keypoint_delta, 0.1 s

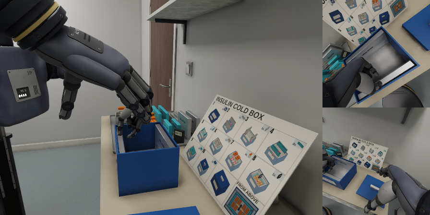R -87 92 302, -10 91 39, 97 0 25, 96, tips 15 -12 123, 21 106 124, 4 106 125, -13 107 122, -28 104 102. L -121 281 644, -42 90 -11, -88 -43 -21, 8, tips 15 -30 124, 16 -63 125, 6 -43 74, -10 -41 66, -22 -39 60. Base. Camera 435, 0 27 96, 100 -2 0

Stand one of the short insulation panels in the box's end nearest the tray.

R500500501t500500500i500500500 L513477523501503502518507506t500505500i500493500m500499501r500500500l501501500 B500500500
